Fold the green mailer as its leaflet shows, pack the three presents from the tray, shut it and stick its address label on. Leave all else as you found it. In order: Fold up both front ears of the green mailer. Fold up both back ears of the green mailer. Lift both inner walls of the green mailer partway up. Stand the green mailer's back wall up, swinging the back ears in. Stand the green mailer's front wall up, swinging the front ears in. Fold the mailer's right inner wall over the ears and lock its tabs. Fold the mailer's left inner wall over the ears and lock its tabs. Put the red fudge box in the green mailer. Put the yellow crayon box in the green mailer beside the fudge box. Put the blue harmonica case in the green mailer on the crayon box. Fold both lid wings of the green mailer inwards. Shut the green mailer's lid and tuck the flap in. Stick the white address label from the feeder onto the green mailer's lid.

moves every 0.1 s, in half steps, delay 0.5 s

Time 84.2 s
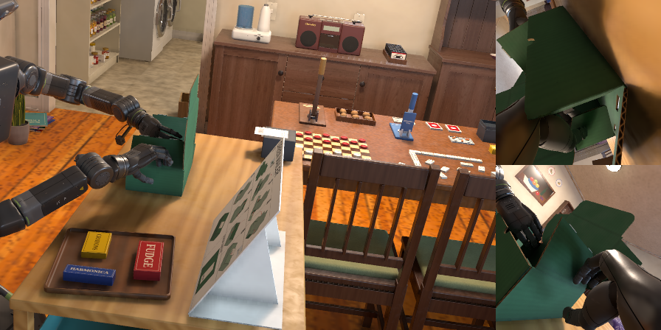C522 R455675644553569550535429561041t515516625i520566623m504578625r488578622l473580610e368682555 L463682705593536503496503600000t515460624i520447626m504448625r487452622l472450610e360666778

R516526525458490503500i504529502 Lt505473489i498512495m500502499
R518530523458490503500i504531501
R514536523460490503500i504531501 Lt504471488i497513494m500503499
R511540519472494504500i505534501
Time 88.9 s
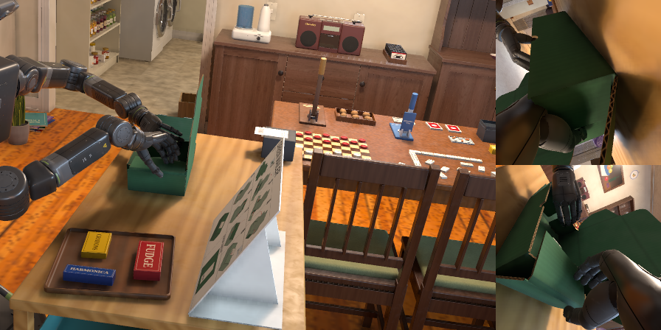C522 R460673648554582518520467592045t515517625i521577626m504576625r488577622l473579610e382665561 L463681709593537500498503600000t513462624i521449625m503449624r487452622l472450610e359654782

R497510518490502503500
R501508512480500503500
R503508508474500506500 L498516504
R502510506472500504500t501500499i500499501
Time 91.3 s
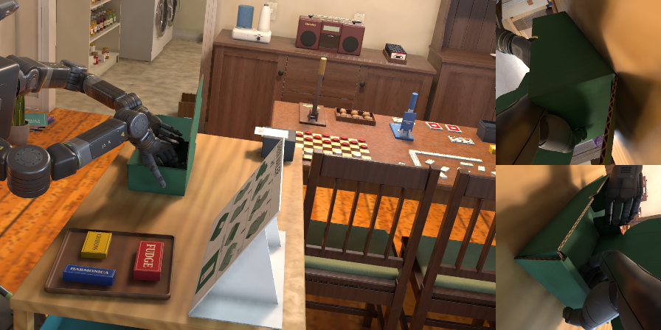C522 R460685654550586488505511599047t515516625i521577626m504577625r488578622l473580610e391654576 L463681709593537500498503600000t513462624i521449625m503449624r487452622l472450610e359655782

Rm500495500r500494500l500497500
R500500494498500500500t500504500m500495500r500494500l500497500
Rt500504500m501500500r500494500l500497500
R500498494t500505500r500494500l500497500
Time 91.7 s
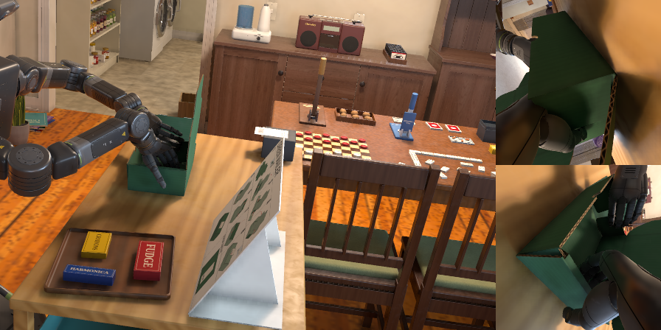C522 R460686653550586487504512599046t515516625i521578625m504577625r488578622l473580610e391654576 L463681709593537500498503600000t513462624i521449625m503449624r487452622l472450610e359655782

Rt500504500m500501500r500494500l500496500
R498498494t500504500r500494500
Rt500505500r500499499l500496500
R500500494498500500500r500500499l500495500
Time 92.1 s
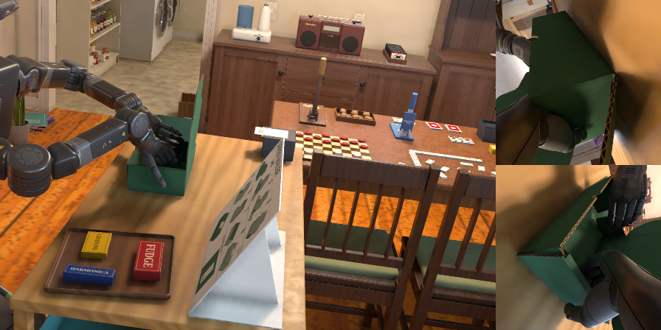C522 R460686653550586487504513599038t515523625i521578626m504572626r488570622l473576610e391654576 L463681709593537500498503600000t513462624i521449625m503449624r487452622l472450610e359655782

R500500494t499504500 Lt506477491r500501499
R500498494t499504500l500495500
R500498494t500505500l500495500
R500498494t500505499l500494500
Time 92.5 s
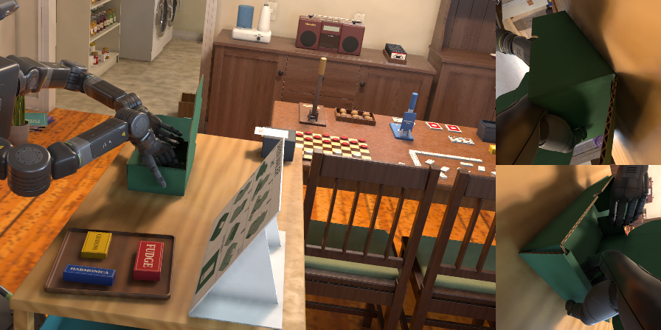C522 R460686652550586487504513599034t515528625i521578626m504574626r487565623l473571610e391654575 L463681709593537500498503600000t513462624i521449625m503448624r487452622l472450610e359655782

R498498494502500500500t500505498i500495499m500497499r500502500l500507500
R498498494506500500500t501516494i499488498m500493498
R500498494508500499500t503526488i499482496m500490496
R500498496512500499500t504528487i499483496m500490497e493506484
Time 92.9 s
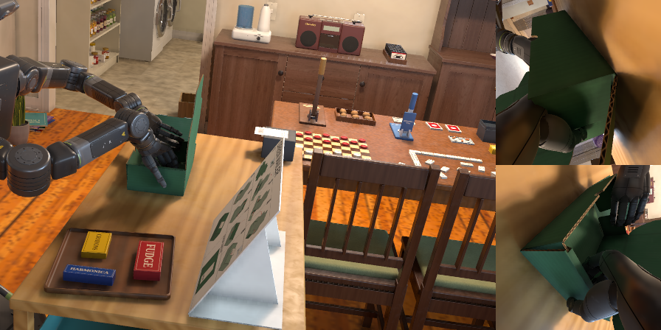C522 R460686652550586486503514599029t515532625i521578626m504574626r487567622l473566610e391654575 L463681709593537500498503600000t513462624i521449625m503449623r487452622l472450610e359655782

R498498496516500499500t502518492i500490498m500493498r500497499l500499500
R496498496518500499500r500496499
R496498498520500499500t503516492i500492498m501494498
R496498496520500499500t504519491i500491498m501493498
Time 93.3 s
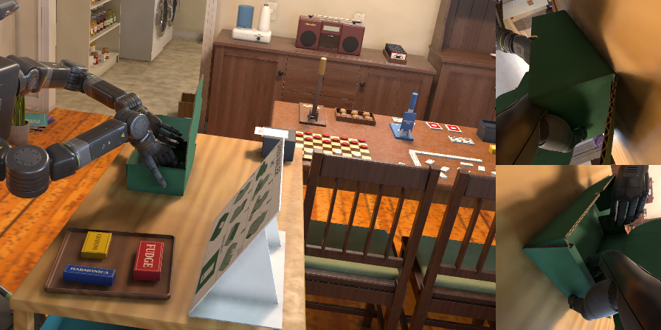C522 R460686651550586488504512599022t515537623i521575625m504572625r487568622l473569610e390654574 L463681709593537500498503600000t513462624i521449625m503449623r487453622l472450610e359655782

R496498494520498501500t504518491
R497498492520498501500t504519491i500492498m500492498r501495499l499498500
R498498494512500497500i499491497m500491497r501494498
R498498498498502496500i499490497l500498499
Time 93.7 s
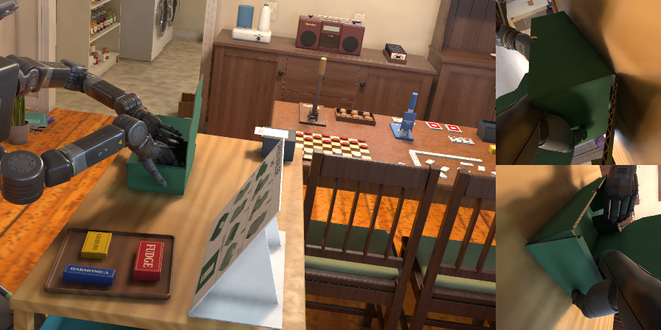C522 R461686649550586497504501600007t514545621i521566624m504567624r487567621l473570610e388658569 L463681709593537500499503600000t513462624i521449625m503449623r487453622l472450610e359654782

R500498500486502495500m500490497l500497499
R500498500482502495500 Lt505477491i499511495r500499500
R498498498486502497500
Rt504519491 L498516504
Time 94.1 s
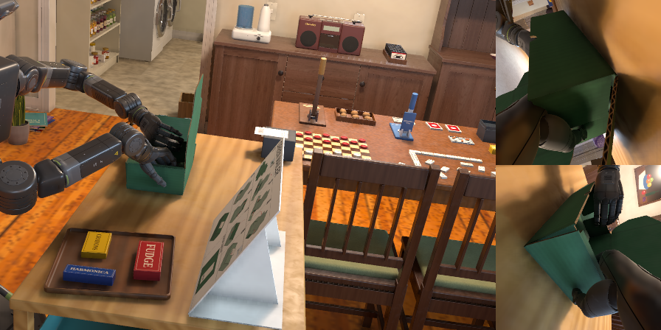C522 R460686648550586510503487599004t514547620i521565624m505566624r488568622l473570610e385663566 L463681709593537500499504600000t513462624i521449625m503449623r487453622l472450610e359654782

R500498498
Li500512495r500501500
R500498498500500498500
hold
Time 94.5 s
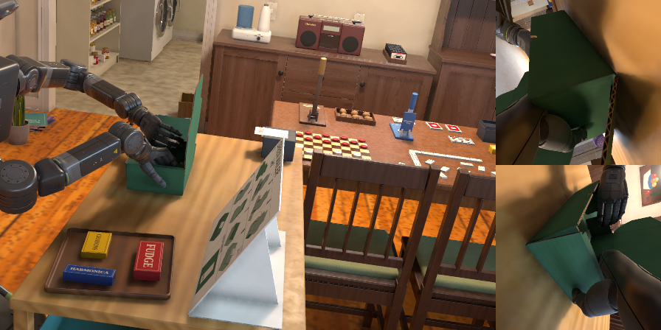C522 R460686649553585501503497600004t515547621i521565624m504566625r488567621l473568609e386660567 L463681709593537500499503600000t513462624i520449625m503449623r487452622l472450610e359654782

hold
R498502498499502490500t503513495i500492498m500492497l500499500
R496506500497502480500t503508497i500494498m500493497r500496499
R494508500496502476500t502506498i500496499
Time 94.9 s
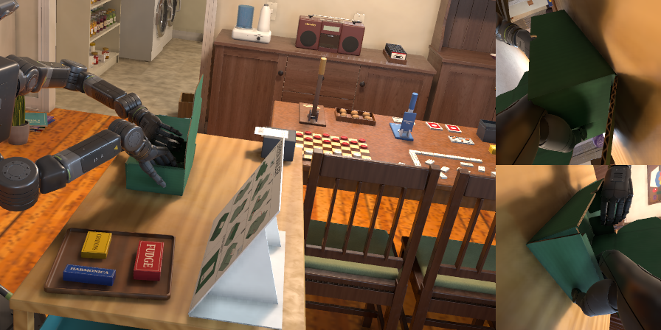C522 R460686648553585500503498600004t515547621i521565624m504566625r488567621l473568609e387660568 L463681709593537500498503600000t513462625i521449625m503449623r487452622l472450610e359654782

R496510500498500478500t502504499i500497500m500494498r500497499
R496514500499500482500t502504499i500499500m500495498
R496516498499500484500
R496520498499500486500m500496499r500499499
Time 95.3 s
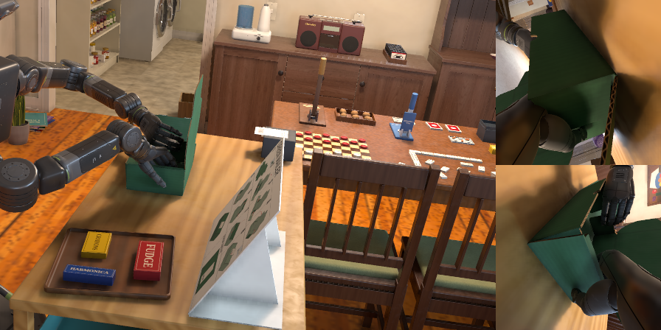C522 R460687649559581498503499600005t515546622i521565624m504566625r488566621l473567609e386661566 L463681709593537500498503600000t513462625i521450625m503449623r487452622l472450610e359654782

R496526496499500486500t500505498
R496528498497500486500t500508497m500498500r500500501
R496532498497498486500r500501501
R496532500497498484500
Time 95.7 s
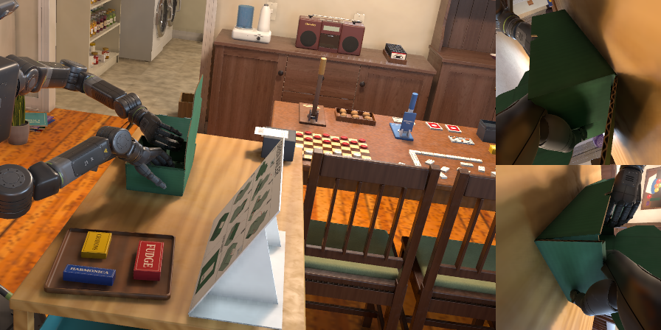C522 R460687649569572498504500600006t516544623i521565624m504565624r488565621l473567609e384664564 L463681709593537500498503600000t513462625i521450625m503449623r487452622l472450610e359654782

R496534500497498484500r500499500 Li499511495r500499500
R496534500497496486500t500509497r500499500
hold
hold
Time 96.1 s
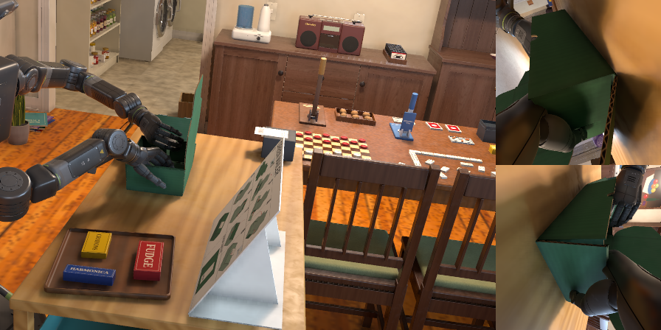C522 R460687649572569497505499600007t516543623i521565624m504564625r488565621l473567609e383665564 L462681709593537500498503600000t513462625i521450625m503449623r487452622l472450610e359655782

Rr500499500
hold
Rt502510496
R502526496499496492500t502507497m500501500r500501500l500501500
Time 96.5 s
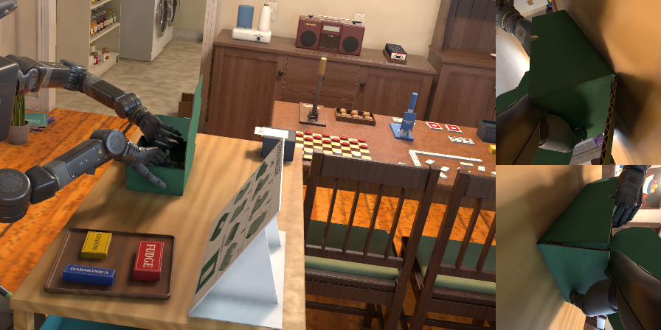C522 R460687650573568497505499600008t515541624i521565624m504563625r488565621l473567609e383666564 L462681709593537500498503600000t513462625i520450625m503449623r487451622l472450610e359654782

R504518494500496498500t501496500i500502501m500503501r500503500l500503500
R506508494498496502500t501486500i500504501m500506500r500505500l500504500
R506498496500496504500t501485501i500504501m500505501r500505500l500504500
R506492496500498504500t500488500
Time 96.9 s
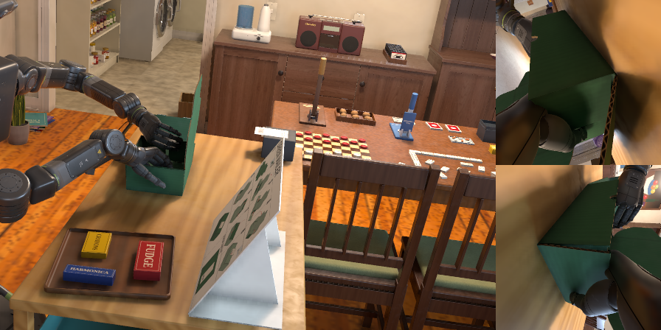C522 R459687650574568496505500600009t514540624i521565624m504563624r488564621l473567609e383666564 L462681709593537500498503600000t513462625i520450625m503449623r487451622l472450610e359655782

R504488500502498506500
R500482504503500510500t500498500
R498478506501504514500
R498466504501508518500
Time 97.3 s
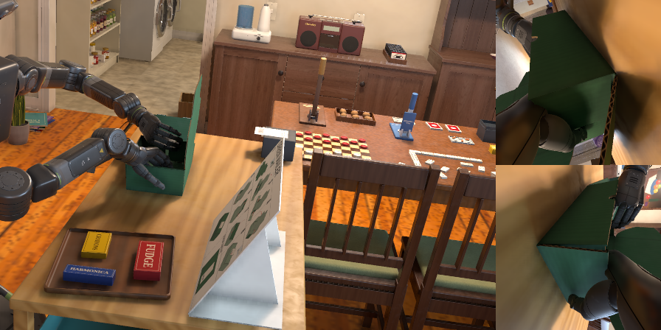C522 R459687650570571496504501600024t515530624i521568625m504568625r488568621l473571609e384664565 L462681709593537500498504600000t513462625i520450625m503449623r487451622l472450610e359655782

R496454502504514524500
R492446497504518528500
R489446493504520530500
R487448485504522530500e513454507
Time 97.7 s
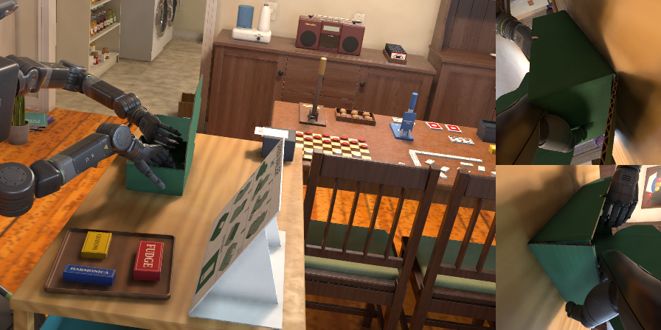C522 R460684650565576496505500600030t515524624i521569625m504569626r488570621l473572609e386661566 L462681709593537500499504600000t513462625i520450625m503449623r487451622l472450610e359655782

R484454479506522530500e508460501
R488470477506518526500e504474498
R491490483505514518500
R495502490503508510500
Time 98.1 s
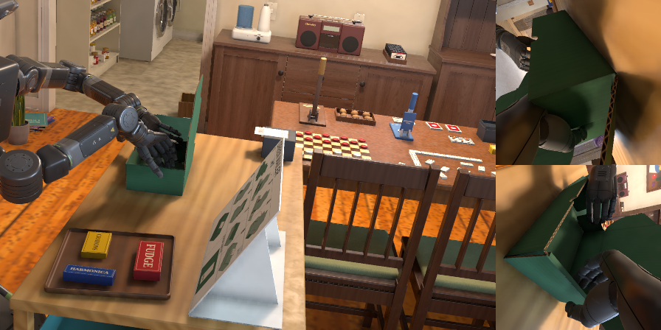C522 R458674650549587492517500599030t515524624i521569625m504569626r488570621l473572609e389653570 L462681709593536500499504600000t513462625i520450625m503449623r487451622l472450610e359655782

hold
R500500498500500502500
hold
hold
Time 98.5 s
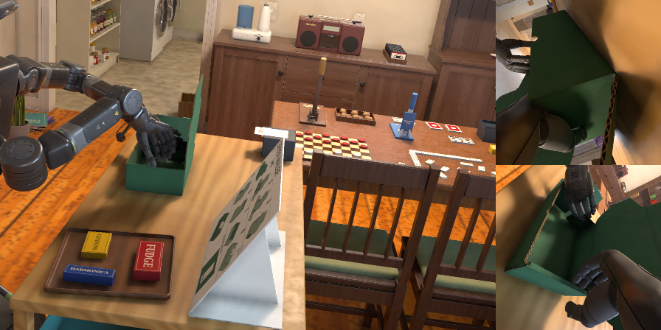C522 R454668646532594490530500595030t515524624i521569625m504569626r488570621l473572609e390648569 L462681709593536500499504600000t513462625i520450625m503449623r487451622l472450610e359655782

R496508500
R492518501500502500500
R492526499
R498524498
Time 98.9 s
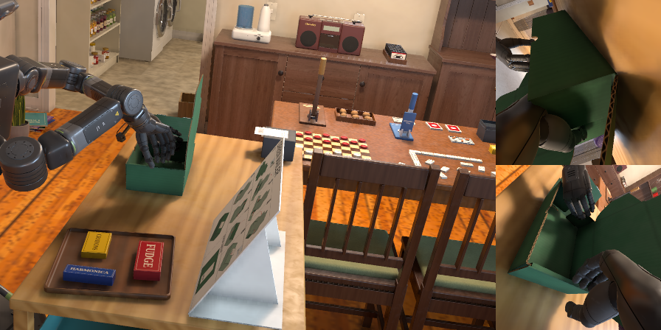C522 R454668646529595490531500595030t515524624i521569625m504569626r488570621l473572609e390648569 L462681709593536500499504600000t513462625i520450625m503449623r487451622l472450610e359655782

R500526498
R500532496 Lt504477490r501501500
R500534494i501503501
hold
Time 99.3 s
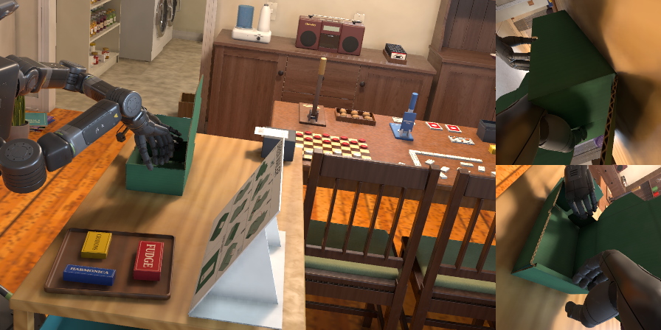C522 R453671646529595490532500595030t515524624i521569625m504569626r488570621l473572609e390649569 L462681709593536500499504600000t513462625i520450625m503449623r487451622l472450610e359655782

Ri502505502
Ri502505503
Ri502506503
R502526494i503506503
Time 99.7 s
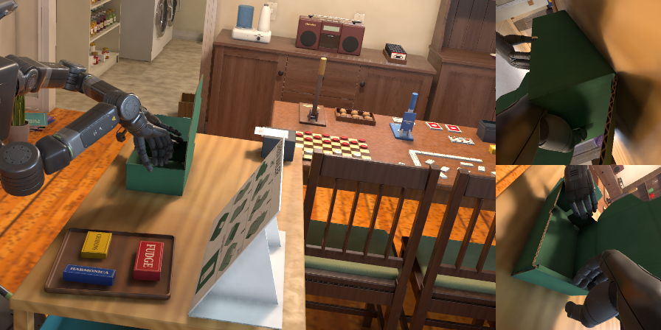C522 R453671647531595492532498595029t515524624i520566624m504569626r488570621l473572609e389650568 L462681709593536500498504600000t513462624i520450625m503449623r487451622l472450610e359655782

R502518494i503507503
R502510496i503507502
R502504498i503507502
R500508500
R500518500
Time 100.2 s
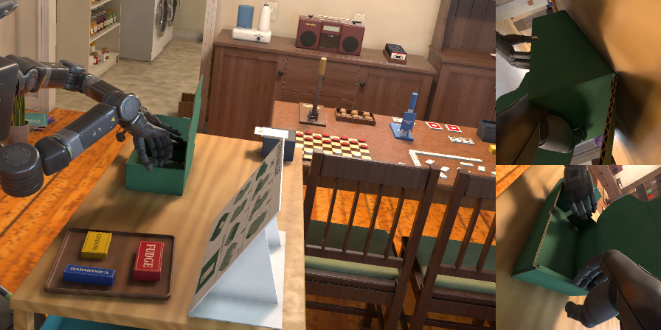C522 R453671646531595493532497595029t515524624i520567625m504569626r488570621l473572609e389651568 L462681709593536500498503600000t513462624i520450625m503449623r487451622l472450610e359655782

R498530500i502506500
R498538500 Lt505478491
R500540498496500504500i502507501
Ri502508502
